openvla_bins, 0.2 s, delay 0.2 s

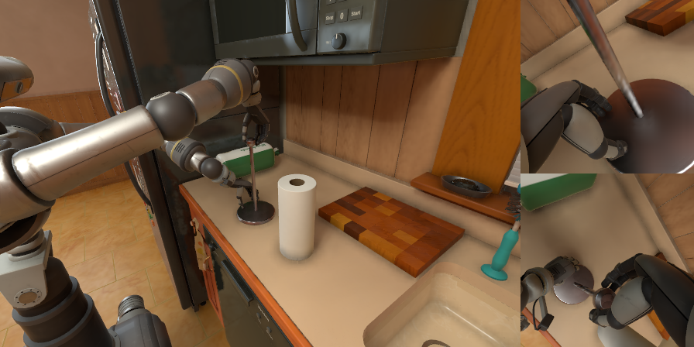R -33 -108 799, -25 97 5, 65 13 75, 34, tips 13 16 105, 17 62 105, 3 63 105, -10 56 102, -23 58 92. L -40 111 937, 24 92 29, -78 37 -51, 46, tips 13 -10 104, 18 -68 106, 3 -69 105, -10 -69 102, -23 -71 91. Camera 1440, -6 -90 -43

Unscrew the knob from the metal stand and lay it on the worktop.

129 128 128 132 195 160 149 128 129 128 128 128 128 128 127 128 128 130 128 128 130 128 128 128 128 128 128 128 147 128 128 128 128 128 128 128 128 128 128 128 128 128 128 128
